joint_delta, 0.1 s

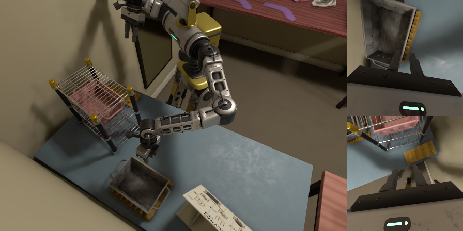R joints 117 37 -68 128 107 -97 71, 314 -78 420, 38 17 -91, 42 -91 0, 40. L joints 89 72 -96 93 80 -76 -36, 469 438 163, 17 10 -98, -83 -52 -19, 26. Torso joints 453. Base. Camera 505 795 986, -24 -51 -82, -89 45 -2

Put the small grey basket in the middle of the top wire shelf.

R500500500500500500500500 L476495484480495542476500 B500500500
